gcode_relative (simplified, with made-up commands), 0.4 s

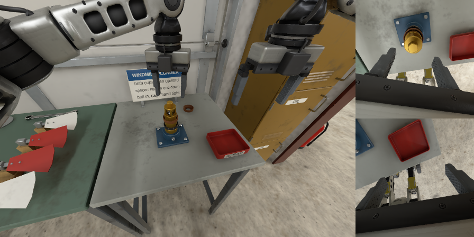R 380 -220 236, 0 0 -100, 0 -100 0, 110. L 467 8 214, 0 0 -100, -22 -98 0, 70. Base. Head -2 40. Camera 125 -3 396, 76 -3 -65, -4 -100 0

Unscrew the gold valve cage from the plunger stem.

T2 G91 G1 X5.5 Y4.0 Z-0.2 A0.1 B-0.2 C-1.1 S69.9
